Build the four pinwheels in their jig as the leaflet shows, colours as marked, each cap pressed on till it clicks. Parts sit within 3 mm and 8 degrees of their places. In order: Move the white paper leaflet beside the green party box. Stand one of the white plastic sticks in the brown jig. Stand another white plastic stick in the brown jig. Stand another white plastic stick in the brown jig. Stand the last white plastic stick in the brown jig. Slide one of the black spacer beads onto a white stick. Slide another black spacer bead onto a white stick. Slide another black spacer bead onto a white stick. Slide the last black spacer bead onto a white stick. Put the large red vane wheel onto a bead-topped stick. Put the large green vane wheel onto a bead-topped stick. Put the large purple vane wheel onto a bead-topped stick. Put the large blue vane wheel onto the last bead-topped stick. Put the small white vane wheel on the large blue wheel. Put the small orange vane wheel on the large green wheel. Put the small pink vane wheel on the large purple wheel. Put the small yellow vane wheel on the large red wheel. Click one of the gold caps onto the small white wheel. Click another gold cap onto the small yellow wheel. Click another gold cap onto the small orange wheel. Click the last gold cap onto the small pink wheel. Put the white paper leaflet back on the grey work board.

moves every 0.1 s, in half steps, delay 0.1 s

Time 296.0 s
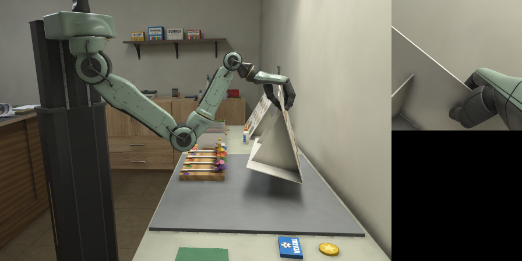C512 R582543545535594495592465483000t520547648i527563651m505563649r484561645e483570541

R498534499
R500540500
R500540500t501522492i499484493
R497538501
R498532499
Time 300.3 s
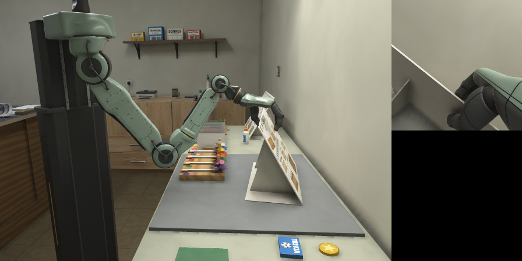C512 R569563548535594495592465484027t519531648i527578650m506577650r484577645e465585540

R469444506t500499501
R465436506r500502500
R462432507
R463434505t500501500
R468440505
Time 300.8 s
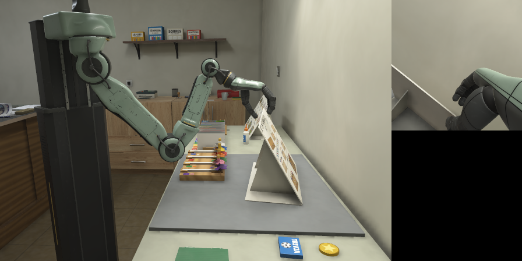C512 R560547549535593495592464484037t520528649i527583650m506584650r484584646e471581544

R474448506i501500500
R479460505
R483470502
R488480501
R493488501
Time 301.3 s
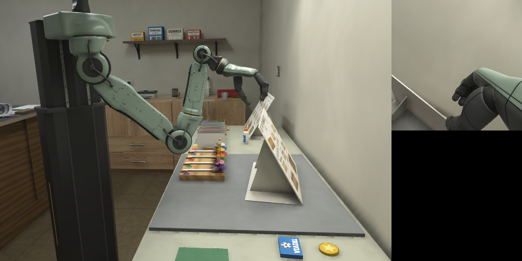C512 R554535550535594495592465484036t520528649i528583650m506584650r484584646e478574547

R497494501
hold
hold
hold
hold
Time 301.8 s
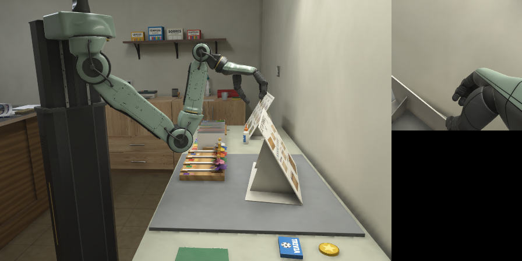C512 R553534551535594495592465484036t520528649i528583650m506584650r484584646e479573548

hold
hold
hold
hold
hold
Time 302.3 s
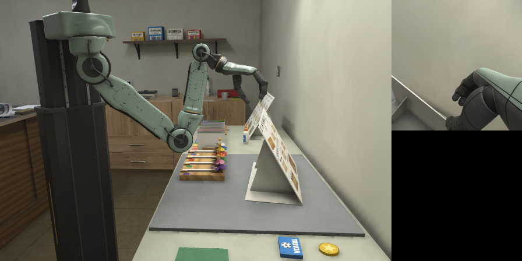C512 R553534551535594495592465484036t520528649i528583650m506584650r484584646e479573548

done
